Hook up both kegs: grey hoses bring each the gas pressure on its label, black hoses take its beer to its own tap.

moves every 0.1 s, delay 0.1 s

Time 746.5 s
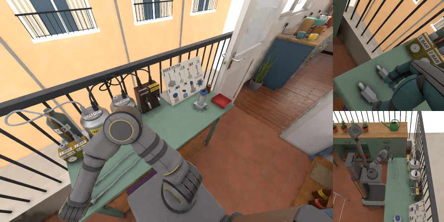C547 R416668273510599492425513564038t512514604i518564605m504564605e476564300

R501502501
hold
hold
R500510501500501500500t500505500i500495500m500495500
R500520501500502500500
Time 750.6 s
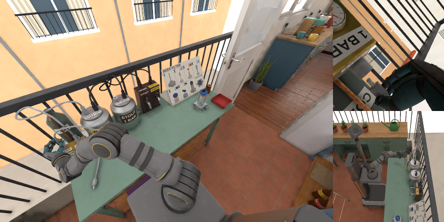C547 R366638329471500596404500471011t513524605i518548605m504546605e462581298

R499501498
R497502497
R497504497
R499505499
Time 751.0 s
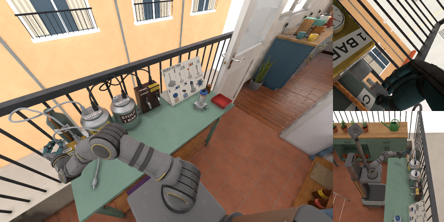C547 R365638328471500596404500471011t513524605i518548605m504547605e461581298

R500506500
R501506500
hold
R501503501
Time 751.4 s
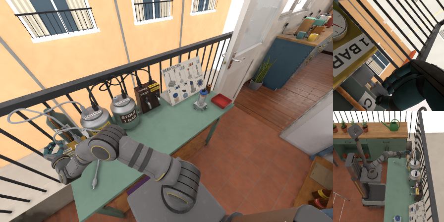C547 R365640328471500596404500471011t512524605i518548605m504547605e460583297

R501501501
R501501501500500500500
hold
Rt502525490i499483493m500492496
R501502501t504537481i498475487m500488494
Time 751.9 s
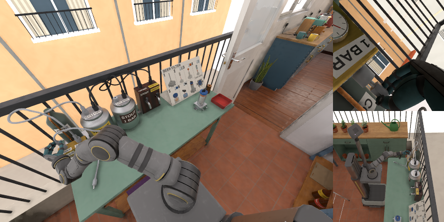C547 R365641328471500596404500471011t512524604i518548605m504547605e460583297

R501504501t505540478i497473485m500486493
R502506501t506541476i496472484m500485492
R503507501i497471484m500484492
R503509502
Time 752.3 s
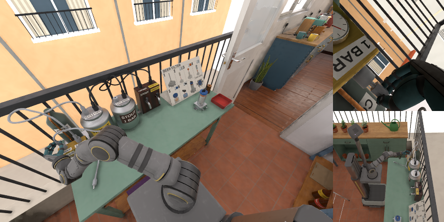C547 R365641328471500596404500471010t512526604i518548606m505547605e460584297

R504509503
R504511503
R504514503
R504516504
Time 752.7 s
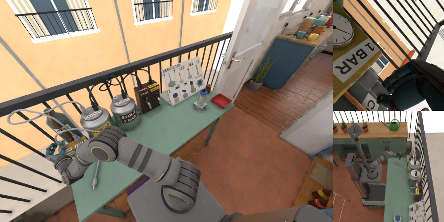C547 R365643328470499595405499470010t512526604i518549606m504548606e459585298

R504518503
R503515503
R501514502e498508504
R500514501
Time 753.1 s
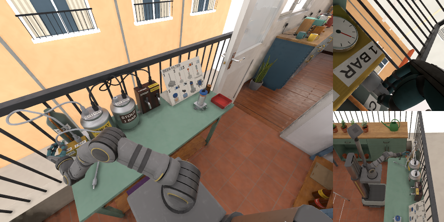C547 R365644329470498595405498470010t511527604i517550606m503548606e458586298

R499513501
R499508501
R499502500
R499498501
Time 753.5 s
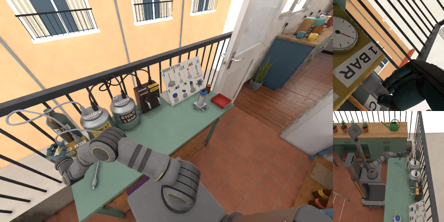C547 R364644328471499596404498471010t511526604i517549606m504548606e458587299

R500495501
R500495501
Rt506542476i498469482m500482490
R500500501
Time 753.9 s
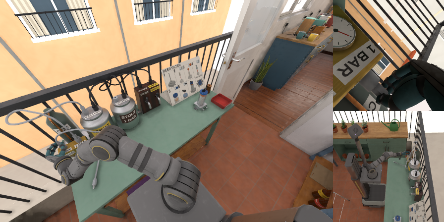C547 R365643328471500596404500471010t513526604i518549606m504547606e460585298

R500504501
R500505501
hold
hold
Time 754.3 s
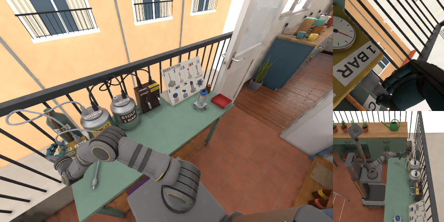C547 R365644328471499596404500471010t512525604i518548606m504546606e459586298

hold
R501502501t506540479i498472485m500486492
R501501501t503524491i499487494m500497497
Rt501502499i500506499m499511500
Rt500493500i500512499m499513499
Rt500492500i500513499m499514499
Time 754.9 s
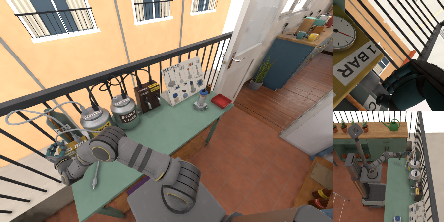C547 R365644328471500596404500471012t512525604i518550606m504549605e459586298

Rt501492500m500508500
Rt501496500i500503500m500503500
R501499498m500501500
R506498484498500500500t500498500i500502500m500503500
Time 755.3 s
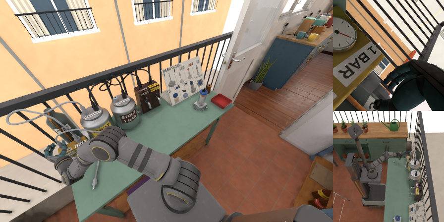C547 R365644328471500596404500471033t513517604i518562605m503561605e459586298

R511496466495500499500
R520497444488500496500
R528499433481501491500e512471487
R535504436473502486500e519466493
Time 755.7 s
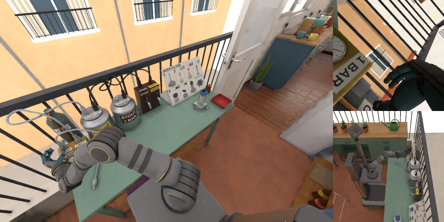C547 R368644318470506595404500470036t513515604i518564605m503564605e460582295

R540508449467504482500e524466502
R543512467462506480500
R544514480459508480500
R544515490457510482500
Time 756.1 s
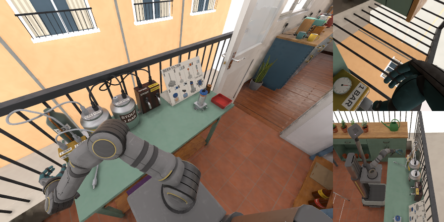C547 R381647299478543588404507473037t513515604i518564605m503564605e467570295

R544516496456512484500
R543518500455513486500e532486528
R542520502455514488500e531494534
R538524504456514490500
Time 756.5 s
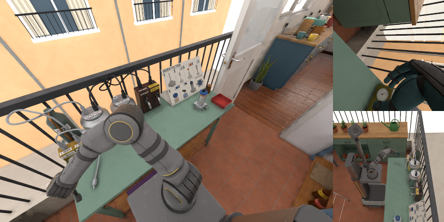C547 R396654295500582557403514479037t513515604i518564605m503564605e478563301

R533528505460512492500
R522531505469508495500
R513530504478504497500
R505521502488501499500
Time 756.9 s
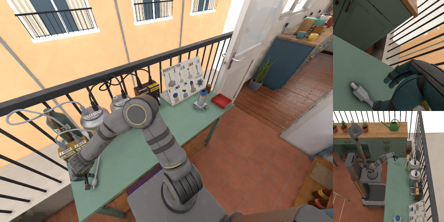C547 R408664295514598513402516486037t513515604i518564605m503564605e486565314

R502511502494500499500
hold
hold
hold
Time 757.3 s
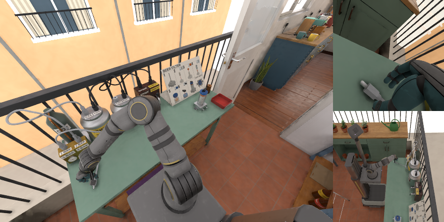C547 R410670295515599502402516485037t513515604i518564605m503564605e486571320

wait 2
R501510499500497500500t500505500i500496500m500495500
R501520497500494500500
R501522497500494500500i500496500m500495500
R501517499t500504500i500496500m500495500
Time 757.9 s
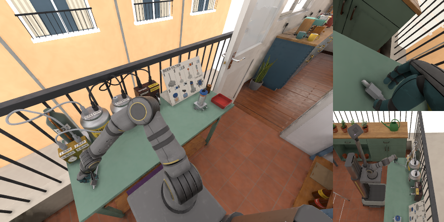C547 R410672294515599503403516482031t513518604i518561605m503561605e485572321

R501509500t500503500i500496500m500495500
Rt500503500i500496500m500495500
Rt500503500i500496500m500495500
Rt500504500i500496500m500495500
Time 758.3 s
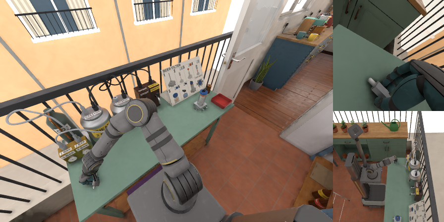C547 R410677294515599503403515479022t513522604i518557605m503555605e483575321

Ri500496500m500495500
Rt500499500i500496500m500497500
Ri500496500m500501500
Ri500495500
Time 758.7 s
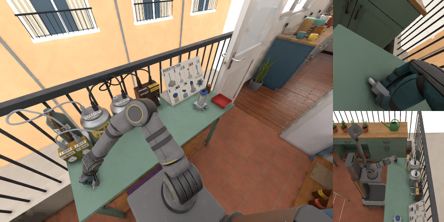C547 R410677294515599503403515479016t513523605i518553605m503551606e483575321

Rt500502500i500500499m500499500
R501498501t500510498i500496499m500495499
R502486501503501503500t501518495i500492497m500493498
R504471503506501506500t502521493i499488496m501493497
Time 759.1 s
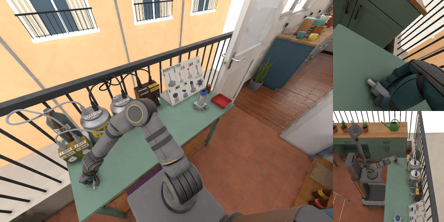C547 R410677294515599503403516479015t513523605i518551605m503550605e483575321

R511454509513500510500i499488495
R518444517520498511500t502519493i499487495m501492497
R522440524527496511500
R524442528532495511500
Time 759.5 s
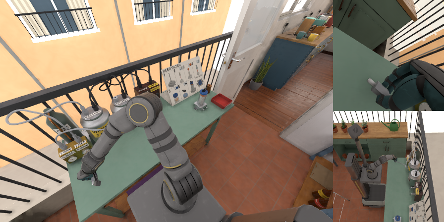C547 R412664297506599516402509481012t513526604i518550605m504549605e490561311

R523446533535494509500
R521449538536494508500
R517454544534495507500
R514459548532497506500
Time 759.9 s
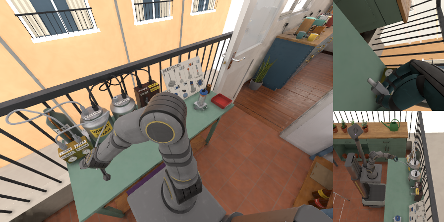C547 R419644309492585552403505477012t513526604i518550605m504549606e504547289

R511465552528498506500
R509469554524498505500
R507473555521497505500
R506476555519496505500
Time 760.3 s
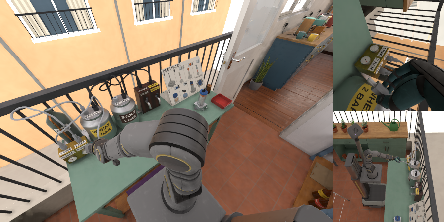C547 R423631327485562577403507476012t513526604i518550605m504549606e509545277

R505479554518494506500
R504480554517493507500
R504481553516491507500
R503481554515490507500
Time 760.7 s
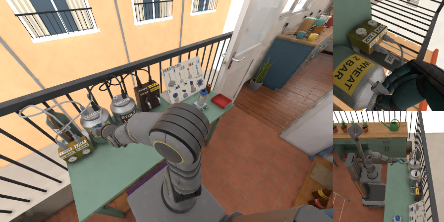C547 R425622345477543587404506472012t513526604i518550605m504549606e509545282

R503481556514488508500
R503481559514488509500e506510548
R503480564514487510500
R504479568514487511500
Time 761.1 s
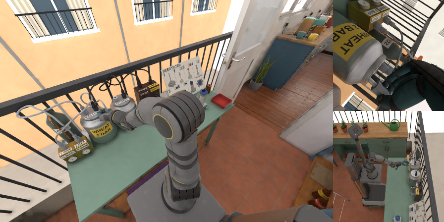C547 R425615364462525589408503460012t513526604i518550605m504549606e510547294

R505481568514487510500
R507486562513488509500
R506495544509489506500t503519493m500492496
R504504525505490504500
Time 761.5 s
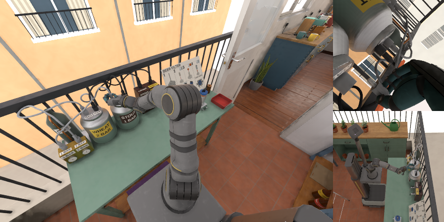C547 R426608386448505585415500448012t513526604i518550605m504549606e514555313

R502506509502493502500
hold
R500501500
hold
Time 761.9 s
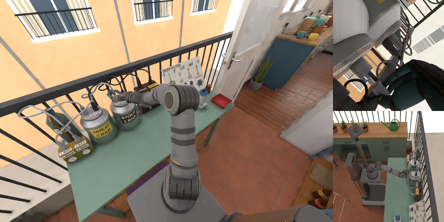C547 R427609392440500580420500440012t513526604i518550605m504549605e515561320

R500500500
hold
hold
hold
R499500499
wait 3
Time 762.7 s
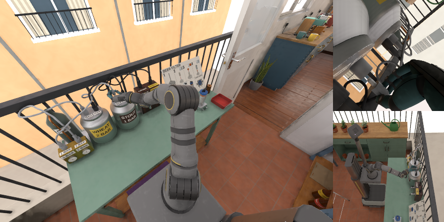C547 R427610392440500580420500440012t513526604i518550605m504549605e515561320

hold
R500501499
R499502497
R499504497
R499505498
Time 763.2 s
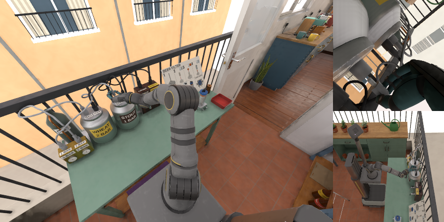C547 R427610392440500580420500440012t513526604i518550605m504549605e515561320

R500506500
R500507500
hold
R500503500
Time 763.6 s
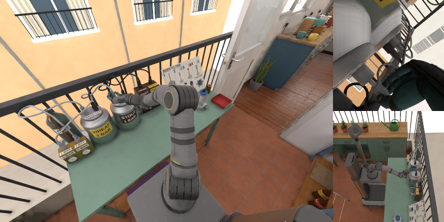C547 R427612391440500580420500440012t513526604i518550605m504549605e515562321

hold
hold
hold
R502502501t505529487i499482492m500489494
R502504501t506538478i498475487m500485491
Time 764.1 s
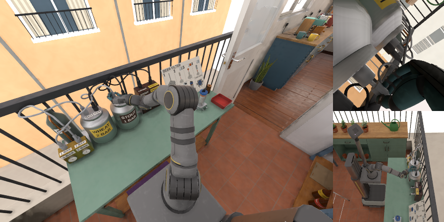C547 R426613391440500580420500440012t513526604i518550605m504549605e514562322

R503506501t507539478
R503508503t506539477i494475487m500484491
R504510503m497483491
R503510503i497474486m498484491
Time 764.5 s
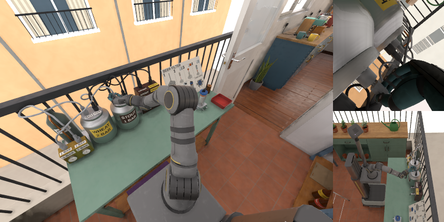C547 R427614392440499580420499440010t514526604i519550605m504548605e515562322

R503511503m501486493
R503514504
R504517504
R504517504
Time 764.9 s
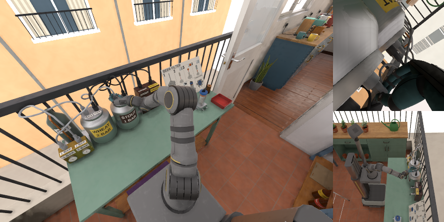C547 R427615392439498579421499439010t516526604i518550605m507548605e514564324

R503517503
R502517502
R501516501
R501515500
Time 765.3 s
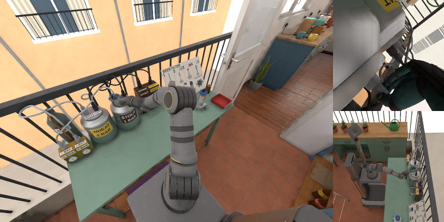C547 R426615393439496579421499439010t515526604i518550605m506548605e514565326

R500511500
R500506500
R501501500
R501498500
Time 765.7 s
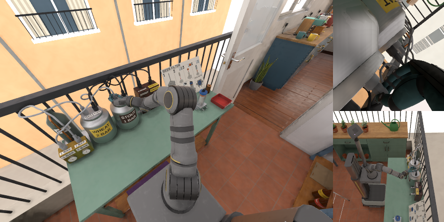C547 R426615392440498580420499440010t515526604i518549605m506547605e514564324

R501498500
hold
R501503500t502537479i498476487m497487493
R501507500t500531485i498480491m497489495
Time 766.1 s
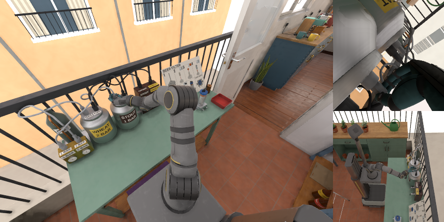C547 R427615391440500580420500440010t516526604i518549605m507547605e515563322

R500507500
Rt504535481i498477488m502488493
Rt505538478i498474486m501486492
Rt506539477i498473485m501485492
hold
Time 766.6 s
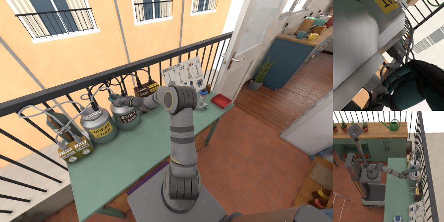C547 R427616392440499580420499440010t513526604i518550605m504548605e514563323

Rt504531486i499479490m501489494
R500502500t502511496i500493497m502496498
R500500500t501500500i501500500m501500500
Rt500499500i500501500m501501500
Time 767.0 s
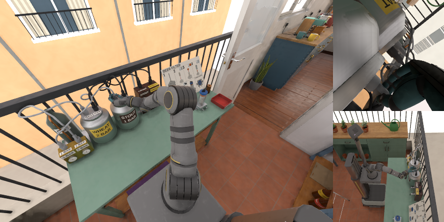C547 R427616392440499580420499440011t513526604i517550605m503548605e514563323

Rt500499500i500502500m501502500
Rt500499500i500502500m501503500
R500501501t500496500i500505500m500508500
Rt500492500i500509500m500512499
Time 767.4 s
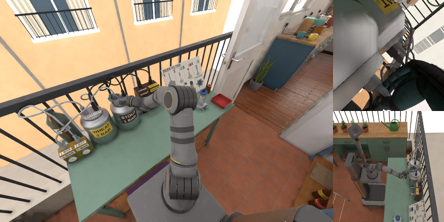C547 R427616391440500580420500440016t513523604i518553605m504551606e514563323

Rt500494500i500507500
Rt500497500m500505500
R502499498i500502500
R509498489499499499500t500495500i500507500m500505500
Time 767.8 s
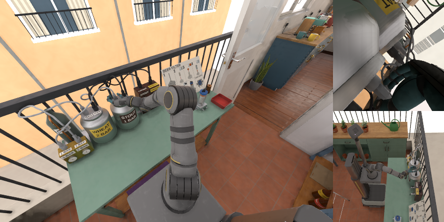C547 R427616391440500580420500440032t513517604i518560605m504562605e514563323

R519497476498497499500t500489500i500512500m500511500
R533497459497495500500t500487500i500513500m500513500
R544496448496493500500t500490500i500509500
R552486446496492502500
